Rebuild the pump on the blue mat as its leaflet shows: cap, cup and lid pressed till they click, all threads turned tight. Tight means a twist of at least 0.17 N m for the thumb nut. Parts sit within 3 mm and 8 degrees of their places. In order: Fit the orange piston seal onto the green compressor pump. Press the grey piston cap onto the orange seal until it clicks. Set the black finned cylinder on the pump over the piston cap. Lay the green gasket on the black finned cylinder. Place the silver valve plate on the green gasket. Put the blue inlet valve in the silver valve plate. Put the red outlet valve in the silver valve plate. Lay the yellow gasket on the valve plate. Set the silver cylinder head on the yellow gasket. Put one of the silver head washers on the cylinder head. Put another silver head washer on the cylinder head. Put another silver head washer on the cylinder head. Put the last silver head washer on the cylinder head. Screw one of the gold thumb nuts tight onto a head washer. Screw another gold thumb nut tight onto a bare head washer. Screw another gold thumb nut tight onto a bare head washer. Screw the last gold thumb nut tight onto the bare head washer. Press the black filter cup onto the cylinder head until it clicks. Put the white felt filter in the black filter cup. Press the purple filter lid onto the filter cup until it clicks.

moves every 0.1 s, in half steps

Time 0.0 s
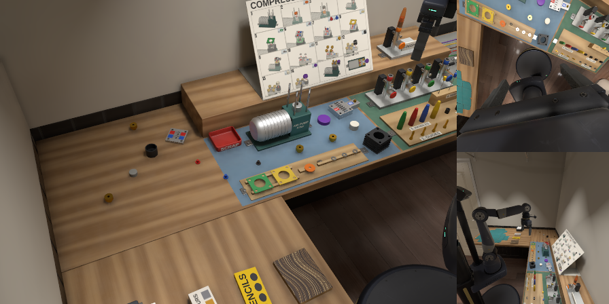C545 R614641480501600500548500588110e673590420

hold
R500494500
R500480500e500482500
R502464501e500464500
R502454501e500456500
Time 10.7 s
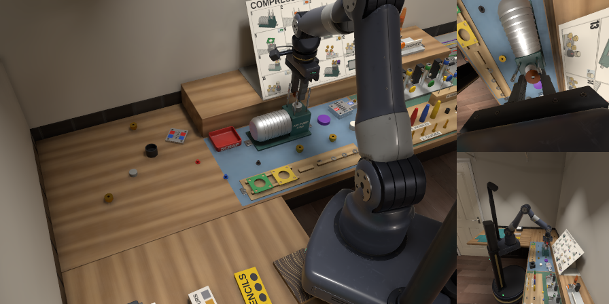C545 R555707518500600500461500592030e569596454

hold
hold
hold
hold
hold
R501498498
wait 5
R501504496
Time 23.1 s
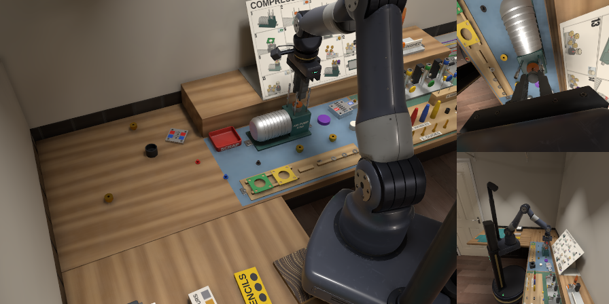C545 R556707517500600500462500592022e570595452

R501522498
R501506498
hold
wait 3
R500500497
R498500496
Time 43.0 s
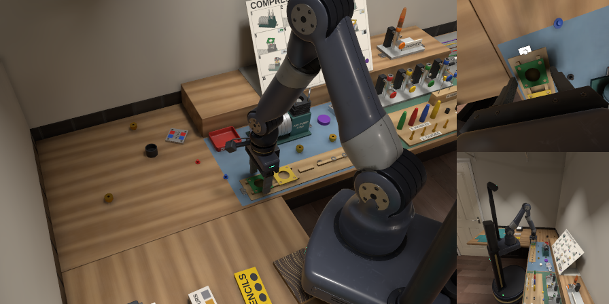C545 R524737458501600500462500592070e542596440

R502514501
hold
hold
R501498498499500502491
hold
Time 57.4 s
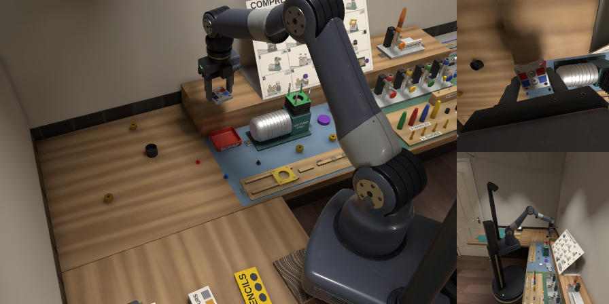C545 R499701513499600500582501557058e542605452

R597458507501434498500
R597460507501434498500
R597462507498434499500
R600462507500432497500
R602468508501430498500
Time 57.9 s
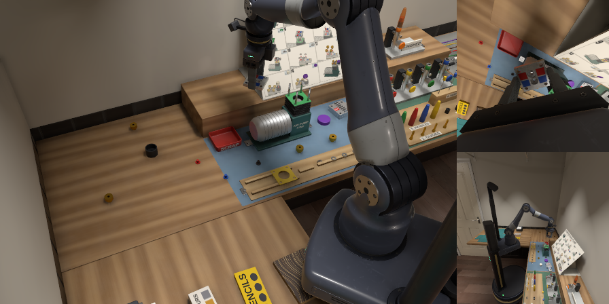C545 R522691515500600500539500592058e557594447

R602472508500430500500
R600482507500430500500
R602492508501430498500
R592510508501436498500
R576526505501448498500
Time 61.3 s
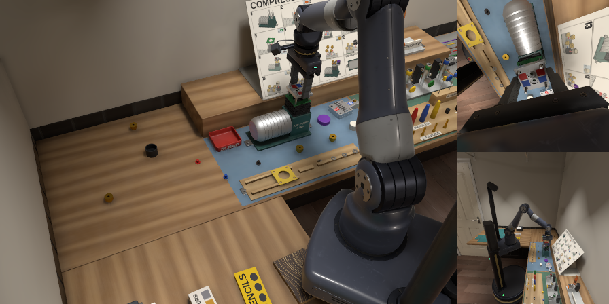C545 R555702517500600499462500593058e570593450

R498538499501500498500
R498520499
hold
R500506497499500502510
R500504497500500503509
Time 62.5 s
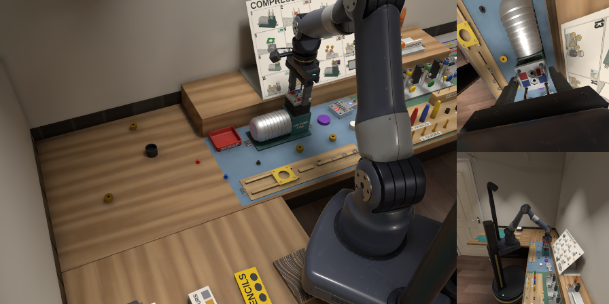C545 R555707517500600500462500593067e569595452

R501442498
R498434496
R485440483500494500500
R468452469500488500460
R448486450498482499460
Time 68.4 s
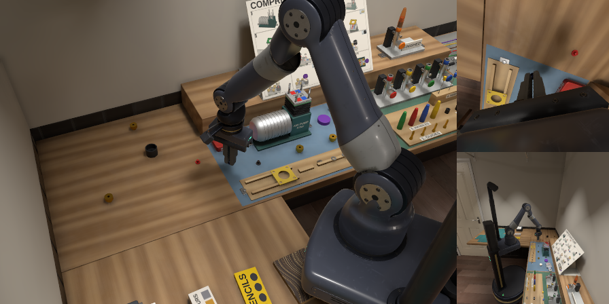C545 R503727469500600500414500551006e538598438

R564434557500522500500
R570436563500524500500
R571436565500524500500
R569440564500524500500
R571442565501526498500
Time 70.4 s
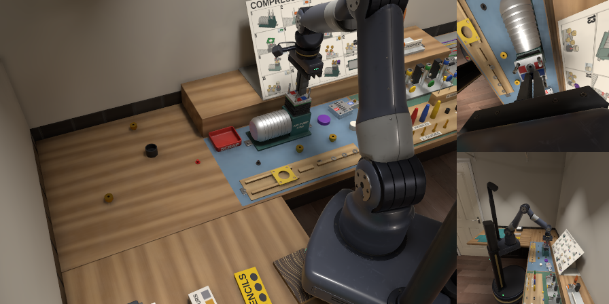C545 R557704518501600500462500592006e570594452

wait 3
R498500499
hold
R500500497
hold
hold
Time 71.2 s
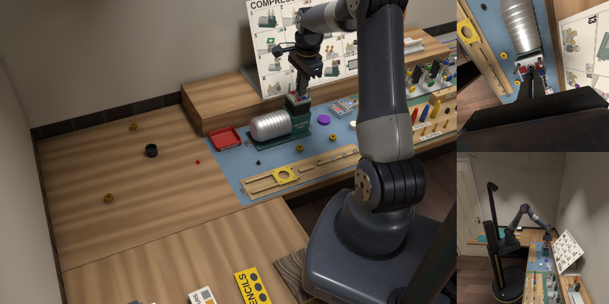C545 R557704518501600500462500592006e570594451

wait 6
R501502498
R501506498
R500508500
R500506500
hold
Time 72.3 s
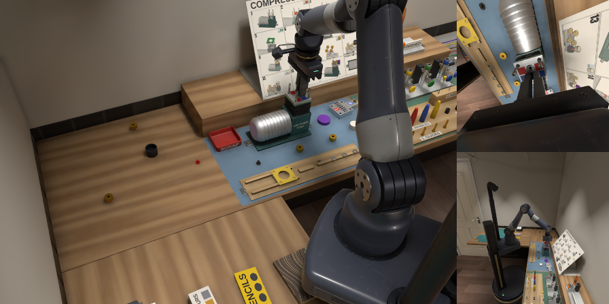C545 R557705518501600500462500592006e570595452

hold
hold
R501500498502500501510
hold
hold
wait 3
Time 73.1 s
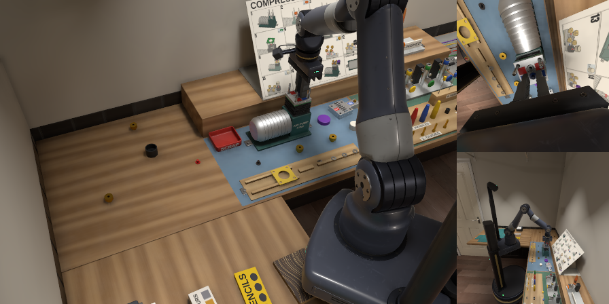C545 R557706518500600501462499592016e570594452

R500478497
R500456497
R498440499
R494436495498498499504
R466452482498492499500
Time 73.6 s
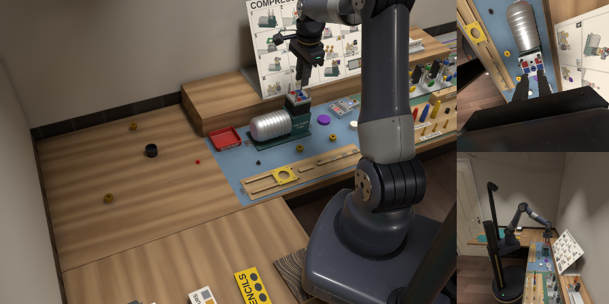C545 R555693517500600500461500592020e571591447

R434478467499484502500
R413508458499478502500
R406526454500476500500
R401536453500474500500
R404538453500474500500
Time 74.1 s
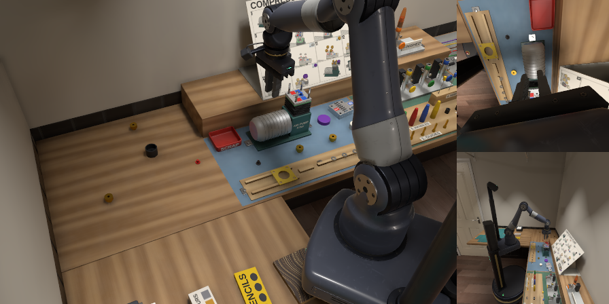C545 R531697506500600500442500581020e562590443

R407540455500476500500
R407542455499476502500
R407544455499476502500
R409546457502478501500
R412548456502478501500
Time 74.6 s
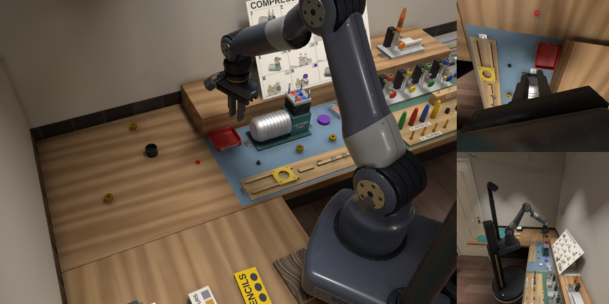C545 R508708496501600500427500568020e548596443

R413550458499476502500
R413552458499476502500
R415554459502478501500
R425558462502480501500
R439560471499484502500
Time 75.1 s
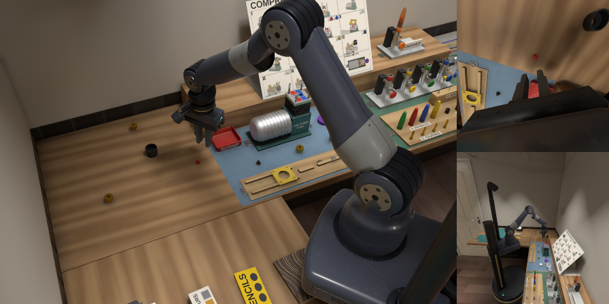C545 R485723485501600501414500551020e531606444

R463554482499490502500
R485542493
R498522496
R501506498
hold
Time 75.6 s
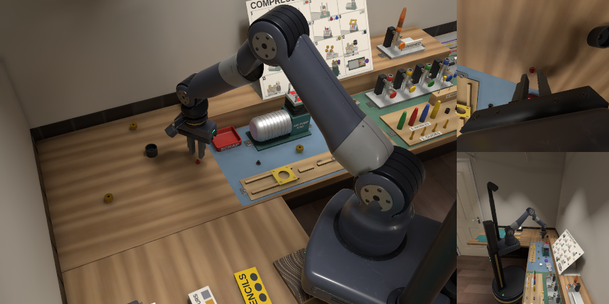C545 R479733482500600500412500547020e525613445

hold
hold
hold
R504498501
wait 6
R501512498
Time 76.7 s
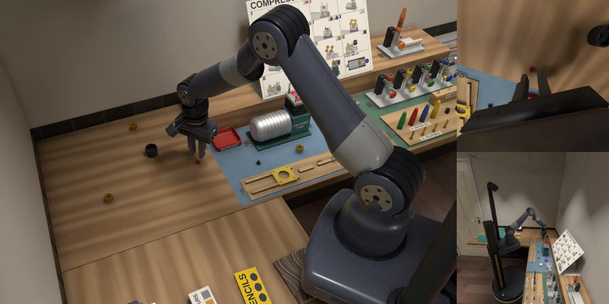C545 R480733483500600500412500547020e525612445

R501526498
R503530500
R503526500
R503514500
hold
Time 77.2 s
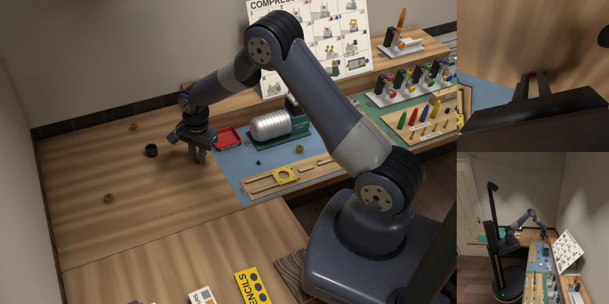C545 R480739482500600500412500547020e523616447

R501498498
R501498498500500500496
hold
hold
R503500500500500500496
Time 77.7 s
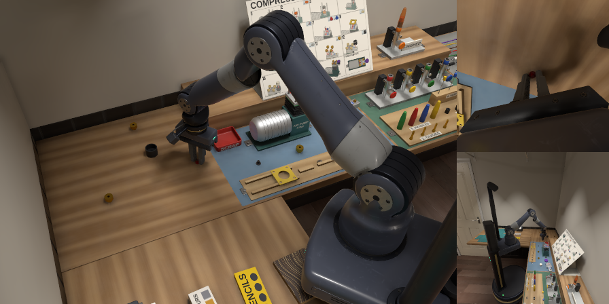C545 R480739482500600500412500547012e523616447

hold
R503498500500500500497
hold
R501498498500500500497
hold
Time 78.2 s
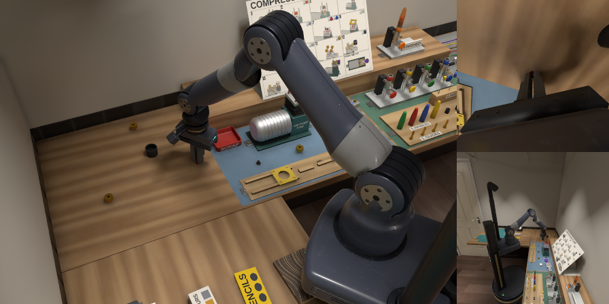C545 R480739482500600500412500547006e523616447

hold
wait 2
R502480501
R504460501
R518442507502504501500
R535432513500510500500
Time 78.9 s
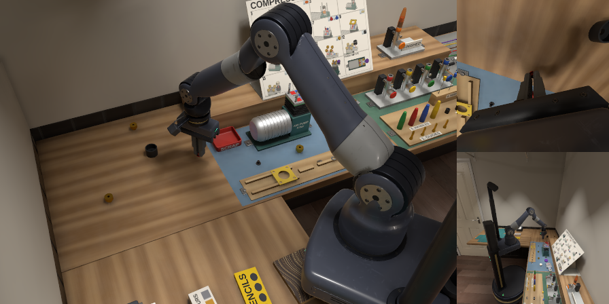C545 R481732483500600500412500548006e526612445

R557432526500514500500
R573438534500518500500
R581442537500522500500
R584440540500522500500
R585442538500522500500
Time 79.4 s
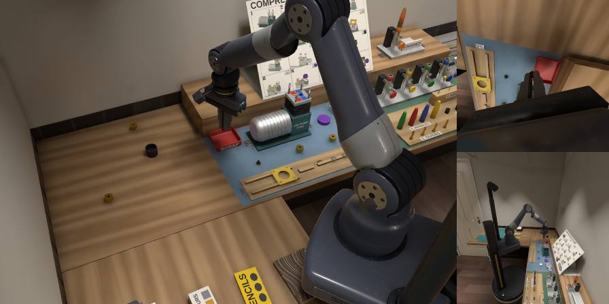C545 R502713493500600500423500564006e542599444

R583444537500522500500
R583448537498522499500
R586450540498522499500
R586452540501524498500
R588452541501524498500
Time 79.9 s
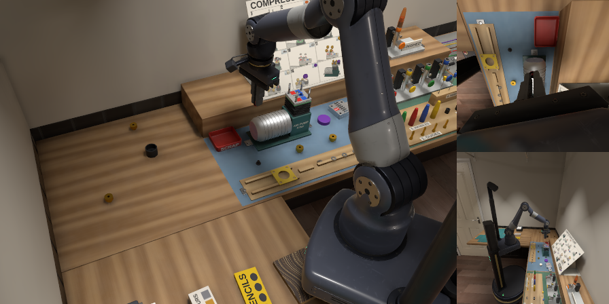C545 R525700503500600500439500579006e557592443

R586456540500522500500
R588458541500524500500
R588458541501524498500
R585464541501522498500
R572492533500518500500
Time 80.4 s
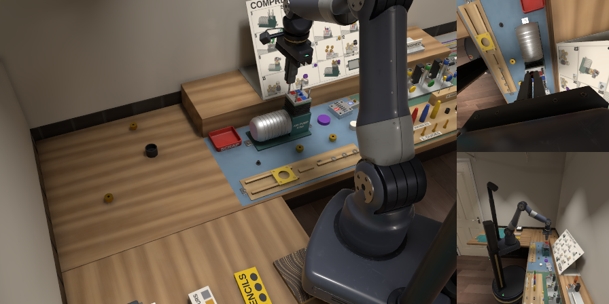C545 R548690514500600500457499590006e568589442

R554524526500514500500
R528546513498508499500
R510554503
R500550500501500498500
R498540499
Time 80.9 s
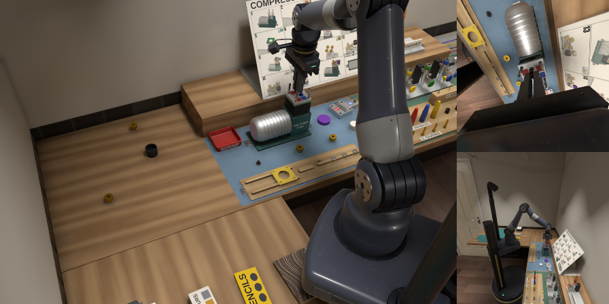C545 R554702517500600500462500592006e569593449

R498522499
hold
hold
hold
R501498498
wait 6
R498500499
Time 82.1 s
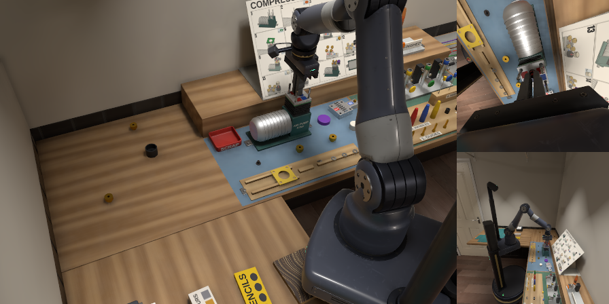C545 R554704517500600500462500592006e569594451

hold
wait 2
R500500497
R500502497
R500504500
R500506500
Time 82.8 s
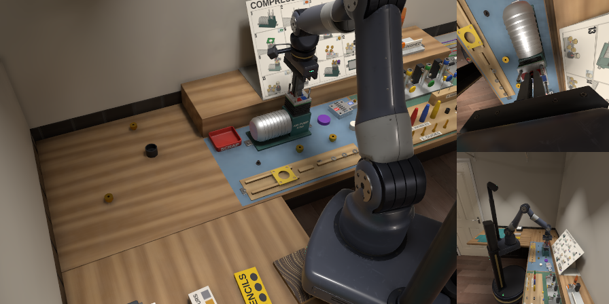C545 R553704517500600500462500592006e569594451

R500506500
R500506497
hold
hold
hold
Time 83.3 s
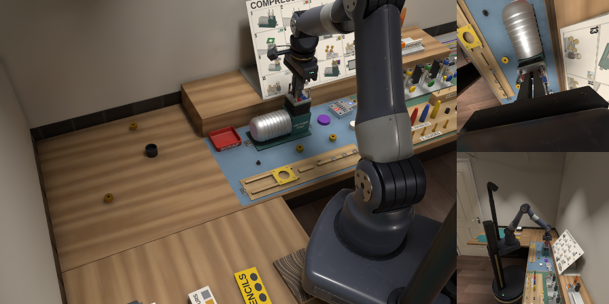C545 R553706517500600500462500592006e569594451

R501500498500502500510
hold
R500498500
hold
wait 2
R500478497
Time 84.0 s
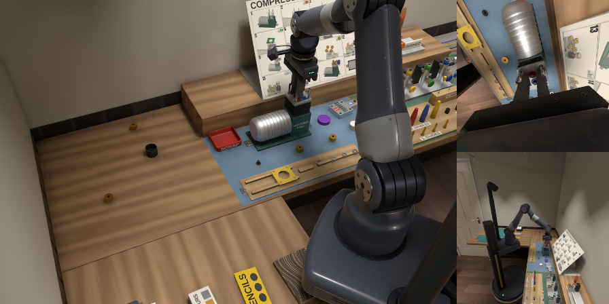C545 R554705517500600500463500593016e569594452

R500456497
R498438496
R498434490500500500540
R493440464500500500540
R488458433500500500540
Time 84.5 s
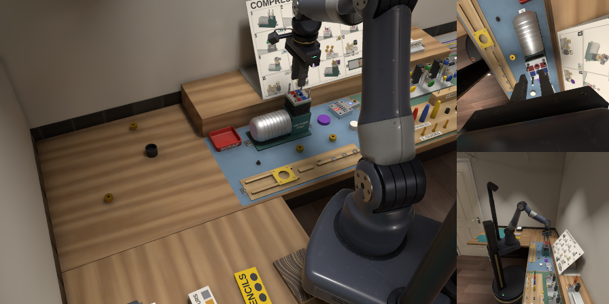C545 R552690512500600500463500593031e570589442

R481496410500500500540
R478532404500498500535
R479556408
R483568414
R483576419
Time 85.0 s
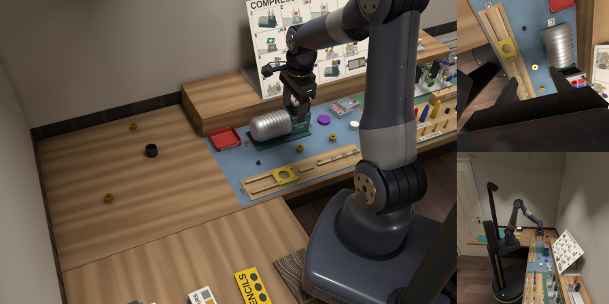C545 R547702487500600501462499592070e569583431

R482578424
R482580424
R484580425
R487578437
R489576450
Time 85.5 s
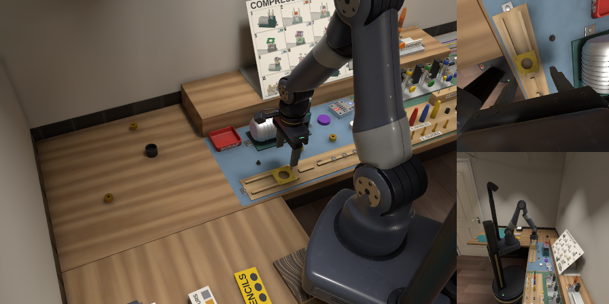C545 R542723468500600501462500592070e561587436

R494564469
R499546486
R500524497
hold
hold
hold
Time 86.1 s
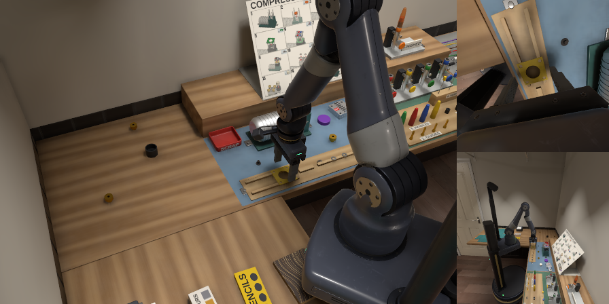C545 R541732465500600500462500592070e555592443

hold
hold
R502500501
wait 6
R500512500
R500522500
R500526500
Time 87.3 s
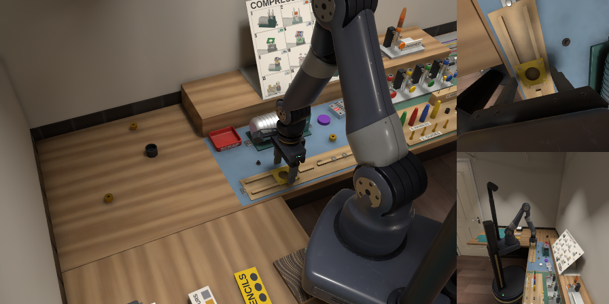C545 R541735466500600500462500592070e553594445

R501522498
R501514498
hold
hold
R500498500500500500491
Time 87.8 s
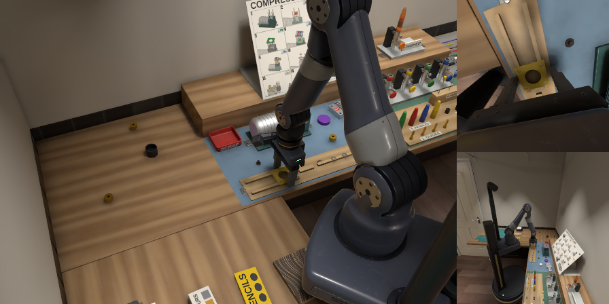C545 R541738465500600500462500592070e552597448

hold
hold
R500500500500500500491
hold
hold
R503500500500500500491
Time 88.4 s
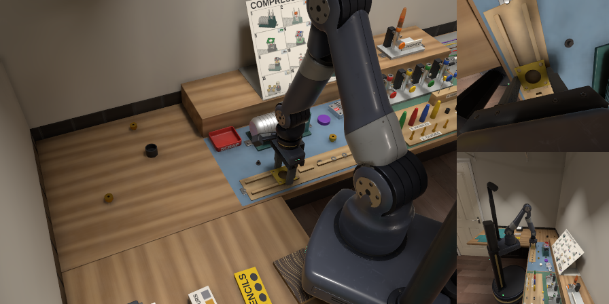C545 R541738466500600500462500592057e552597448

hold
hold
hold
R500482500
R502460501
R504440511
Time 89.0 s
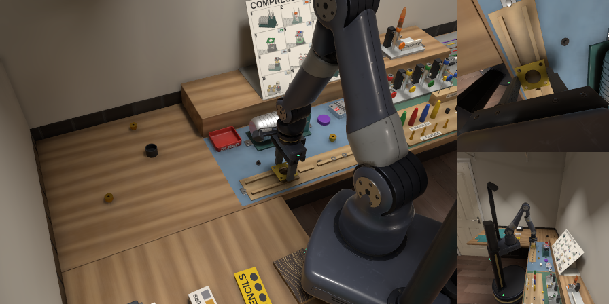C545 R542732466500600500462500592057e554594444

R507426523
R511420543
R517422558
R518422566
R517422568
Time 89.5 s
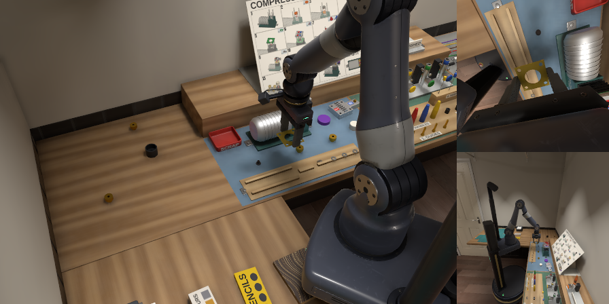C545 R545713478500600500462500592057e566585433

R517422568
R518424569
R520426573
R521432579
R521446585
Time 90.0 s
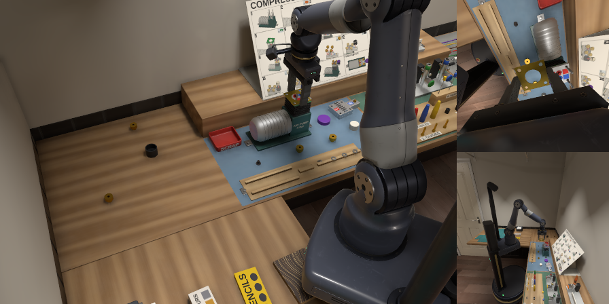C545 R551691500500600500462500592057e571584433

R522464587
R521496582
R518524569
R510538542502502501500
R503536515
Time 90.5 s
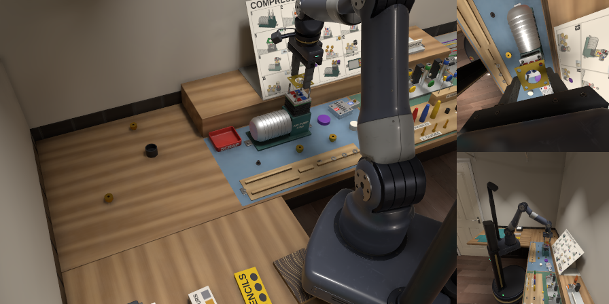C545 R555694518500600500463500593057e571591446

R500522500
hold
hold
hold
hold
hold
R500498497
hold
hold
R501500498
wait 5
R500500500
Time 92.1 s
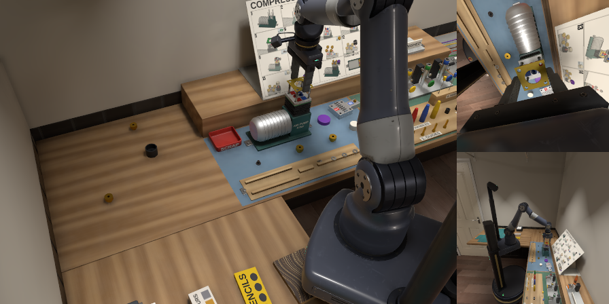C545 R555696517500600500463500593057e571591447

R500502500500498500500
R501506498
R501508498
R501508498
R500508500
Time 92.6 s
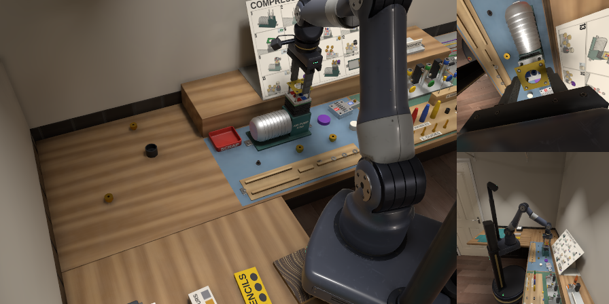C545 R555698517500600500462500592057e570592448

hold
hold
hold
R501518498
R501536498
R501538498
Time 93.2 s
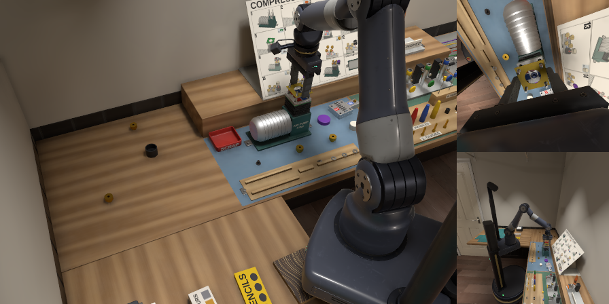C545 R555702517500600500462500592057e570593450

R500526497
R500512500
R500502500500500500510
hold
hold
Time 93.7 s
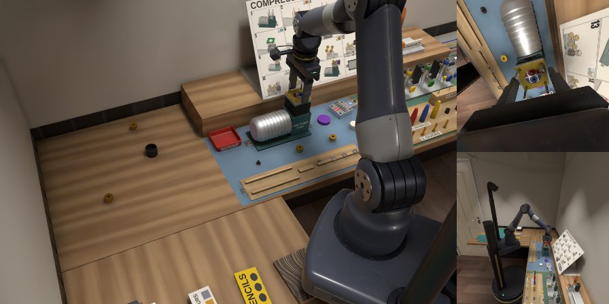C545 R555706517500600500462500592067e569595452

hold
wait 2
R501482498
R501462498
R500444497
R503438500500500500505
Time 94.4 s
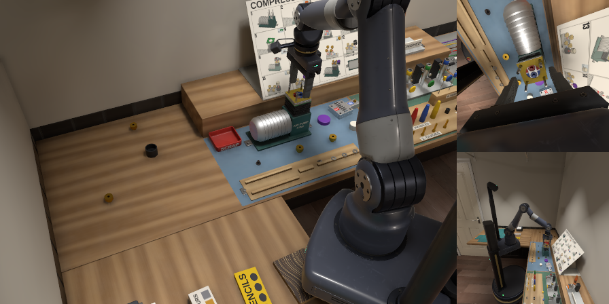C545 R555699517500600500462500592067e570592449

R525454510500498500500
R548478524500496500500
R566514533500496500500
R574540539500494500500
R578554540500494500500
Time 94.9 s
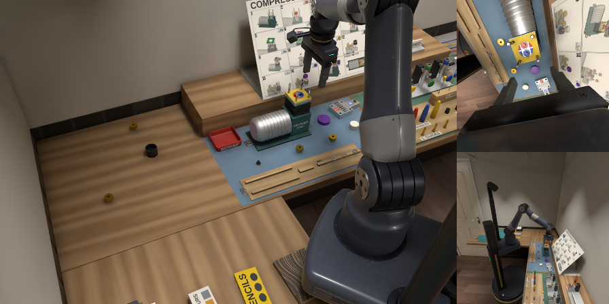C545 R568697524500600500459500591072e576594452

R578560540501494498500
R575562538501494498500
R572562538501494498500
R572564538500494500500
R569564536500494500500
